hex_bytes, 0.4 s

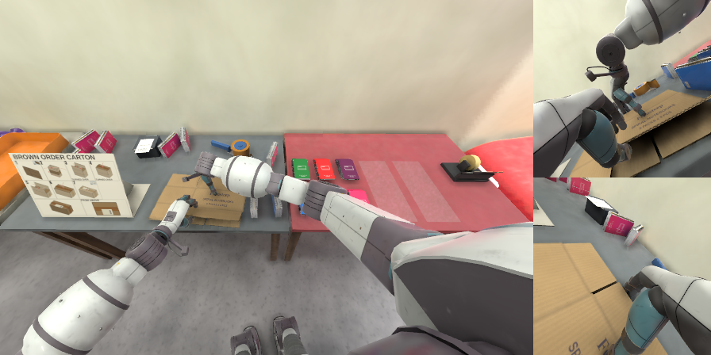R -286 744 556, 3 100 -5, -40 6 92, 119, tips 20 -11 151, 30 130 153, 6 130 154. L -323 705 371, 4 87 50, -7 50 -86, 30, tips 21 -33 153, 30 -82 154, 6 -84 154. Base. Head -14 52. Camera 768, 0 78 62, 100 0 0

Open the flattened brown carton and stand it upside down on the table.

8008008008008008001EF81D8028018057F28058008008008036517DC7B07FE7FADB380F7A97F07FF83A7F880082A7F0800800800800800
